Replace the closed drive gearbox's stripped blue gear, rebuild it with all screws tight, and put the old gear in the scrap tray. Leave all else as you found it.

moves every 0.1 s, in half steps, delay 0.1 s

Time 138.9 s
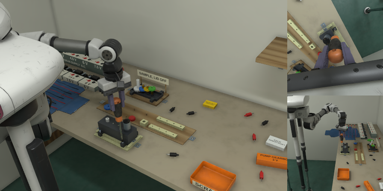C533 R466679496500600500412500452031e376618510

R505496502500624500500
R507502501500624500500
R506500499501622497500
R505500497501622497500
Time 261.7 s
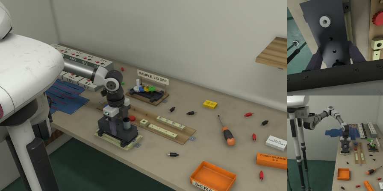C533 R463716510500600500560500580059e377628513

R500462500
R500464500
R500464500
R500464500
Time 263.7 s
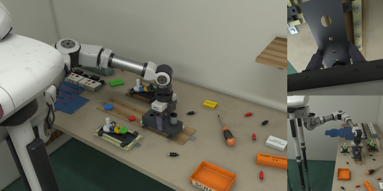C533 R510716511500600500560500580059e423634519

R498516501
R500504500
hold
hold
R500500500
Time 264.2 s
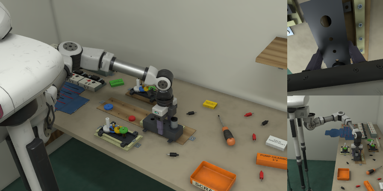C533 R510720511500600500560500580059e424636519

R500504500
R500508500
R500510500
R500510500
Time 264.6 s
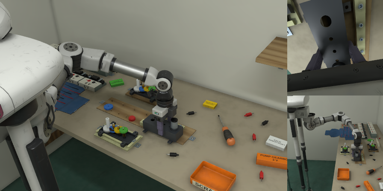C533 R510721511500600500560500580059e424636519

R500510500
R500510500
R500508500
R500498500500500500500
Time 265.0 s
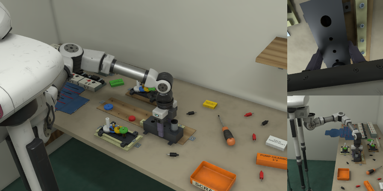C533 R510723511501600500560499580059e424637520

R498498501
hold
hold
hold
hold
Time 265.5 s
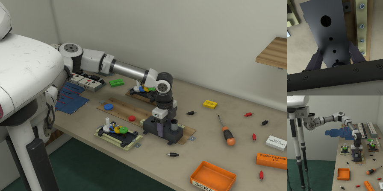C533 R510723511500600500560500580059e424637520

R500500500500500500515
hold
hold
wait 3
R500498500
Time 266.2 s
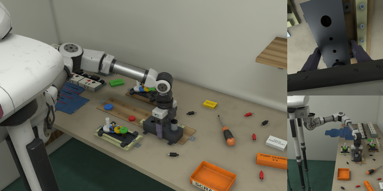C533 R510723511500600500560500580074e424637520

R500482500
R500464500500500500494
R497446499
R493440499
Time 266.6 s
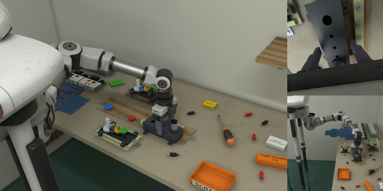C533 R510718511500600500560500580074e423635519

R472446498
R449460496500500500494
R417470494
R393476490500500500494
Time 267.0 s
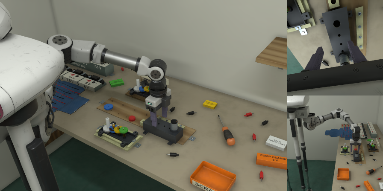C533 R500707510501600500560499580062e412627519

R378484491
R377492489498500501494
R393502490
R416508492499500503494
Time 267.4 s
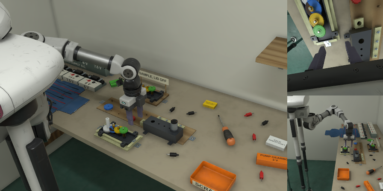C533 R477705508501600500560500580050e393623516

R446518495
R470526497500500500500
R487522500
hold
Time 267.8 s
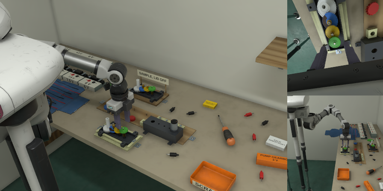C533 R467709507500600500560500580044e381623513

hold
hold
R502510499
R501520497
R501524497
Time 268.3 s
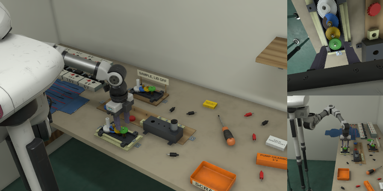C533 R467711507500600500560500580044e381624514

R500524500
R500522500
R500520500
R500512500
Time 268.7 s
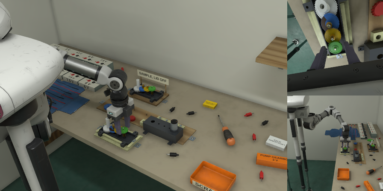C533 R467716506500600500560500580044e382627515

hold
hold
R500500500500500500497
R500500500500500500496
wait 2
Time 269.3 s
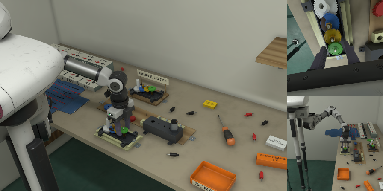C533 R467717506500600500560500580044e382627515

R500500500500500500497
hold
R500500500500500500497
hold
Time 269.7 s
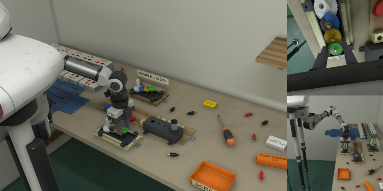C533 R467717506500600500560500580037e382627515

R500500500500500500497
hold
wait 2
R500488500
R500476500
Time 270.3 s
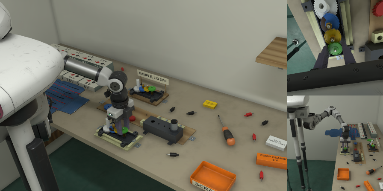C533 R467716506500600500560500580033e382627515

R500468500
R500468500
R499472507
R497474517
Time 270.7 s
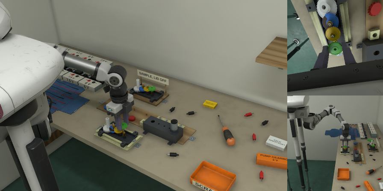C533 R467710507500600500560500580033e381624513

R492480544
R488486571
R483496597
R480504614
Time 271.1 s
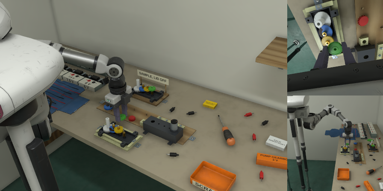C533 R465706518500600500560500580033e378623512

R477516622
R477526622
R479534621
R480536619
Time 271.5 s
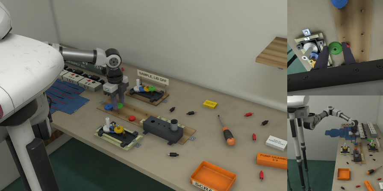C533 R460710543500600499560501580033e377628513

R479536617
R480534610
R484530590
R490528567
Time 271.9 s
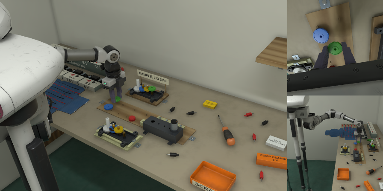C533 R455717567500600499560501580033e382636516

R495526540
R499526521
R499518507
hold
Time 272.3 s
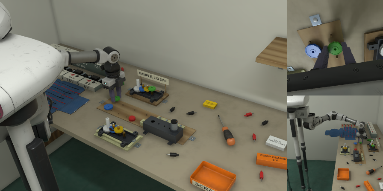C533 R454722574500600500560500580033e386641518

hold
hold
R500502500
R500506500
R500510500
